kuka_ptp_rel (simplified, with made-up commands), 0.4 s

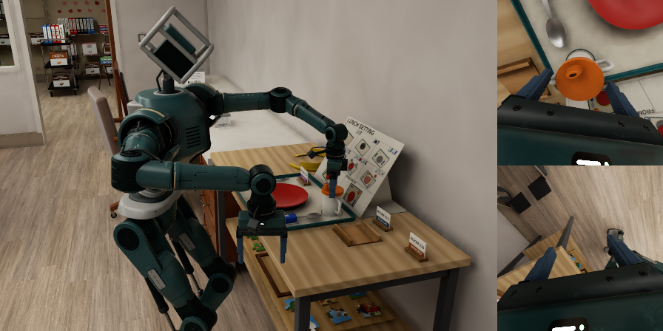R joints 105 73 -110 94 -86 84 -84, 444 -435 947, 0 0 -100, -97 -25 0, 92. L joints 93 23 -108 66 100 -76 -137, 574 148 898, 0 -1 -100, -2 100 -1, 98. Torso joints 387. Base. Camera 668 -1397 1562, -24 91 -35, 97 25 -1

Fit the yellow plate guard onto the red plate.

R: PTP_REL {A1 0.03, A2 0.04, A3 0.01, A4 0.10, A5 -0.03, A6 0.02, A7 0.06}
L: PTP_REL {A1 2.78, A2 2.84, A3 0.94, A4 2.96, A5 0.65, A6 -2.54, A7 5.26}
